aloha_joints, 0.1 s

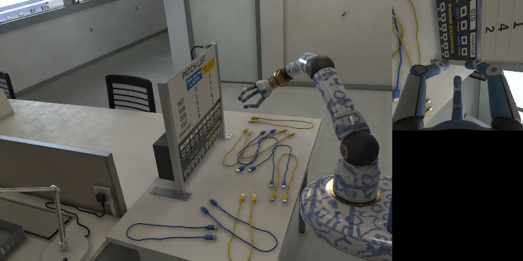R joints 57 53 -1 64 -114 -68 116, 579 -427 222, 80 31 -52, 59 -52 61, 34, tips 0 -25 147, 21 13 146, -22 13 146. Torso joints 530. Base. Camera 64 1072 938, 41 -78 -47, -91 -41 -12
[0.998, 0.923, -0.019, 1.112, -1.986, -1.188, 2.017, 0.24, 0.000, -0.025, 0.147, 0.021, 0.013, 0.146, -0.022, 0.013, 0.146, 0.530, 0.000, 0.000, 0.000]

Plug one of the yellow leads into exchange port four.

[1.011, 0.960, -0.045, 1.048, -2.054, -1.234, 2.186, 0.24, 0.000, -0.025, 0.147, 0.022, 0.013, 0.146, -0.022, 0.013, 0.146, 0.529, 0.000, 0.000, 0.000]
